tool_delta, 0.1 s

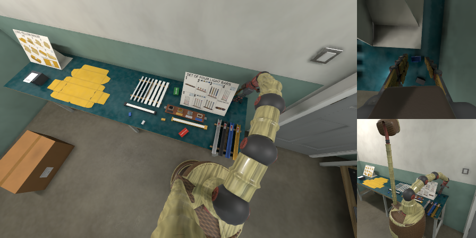R 508 910 610, -29 96 6, 20 0 98, 51. Base. Head 31 66. Camera 1723, 0 92 40, 100 0 0

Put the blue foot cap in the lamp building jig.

R498500510500500500500 B500500500
